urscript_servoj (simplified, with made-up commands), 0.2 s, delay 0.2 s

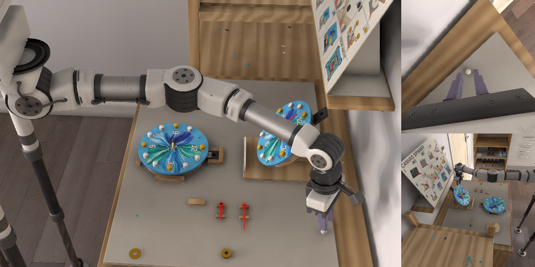R joints -8 90 97 44 85 75 -2, 945 -190 59, 14 -10 -98, -55 -83 1, 24. Torso joints 633. Base. Camera 659 -942 1089, -1 72 -70, 100 1 -1
servoj([-0.1338, 1.5675, 1.6963, 0.7611, 1.4829, 1.3079, -0.0359])
rq_move(198)
set_torso([0.633])
set_base([0.000, 0.000, 0.0000])

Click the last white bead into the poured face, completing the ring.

servoj([-0.1379, 1.5621, 1.7001, 0.7678, 1.4904, 1.2942, -0.0394])
set_base([0.000, 0.000, 0.0002])
